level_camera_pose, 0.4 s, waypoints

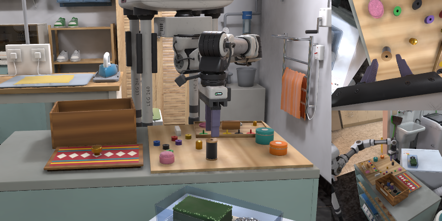R 119 299 1044, -1 100 0, -14 0 99, 47. Base. Camera 390, 0 23 97, 100 2 0
R530575511499600500486500599047 B500500500

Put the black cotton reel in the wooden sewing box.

R530583511
